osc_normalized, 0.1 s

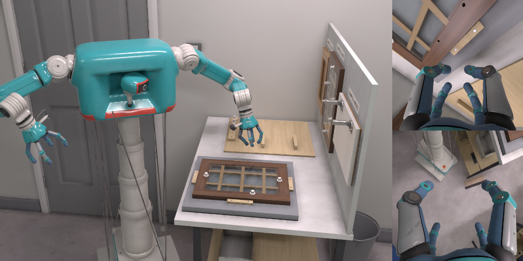R 392 -332 1068, -6 42 -91, 100 -3 -8, 112, tips 0 -63 123, 63 0 123, 0 62 123, -63 0 123. L 250 520 921, 17 20 -97, -42 -87 -25, 38, tips 0 25 123, 25 0 123, 0 -26 123, -26 0 123. Base. Camera 1846 -202 1769, -88 25 -41, 28 96 -1

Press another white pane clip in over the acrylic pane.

[0.000, 0.000, 0.000, 0.000, 0.000, 0.000, -0.77, 0.000, 0.000, 0.000, 0.000, 0.000, 0.000, 0.000, 0.000, 0.000, 0.000, 0.000, 0.000, -0.127, 0.051, 0.000, 0.007, 0.049, -0.100, 0.39, 0.000, 0.000, 0.000, 0.000, 0.000, 0.000, 0.000, 0.000, 0.000, 0.000, 0.000, 0.000, 0.000, 0.000, 0.000]
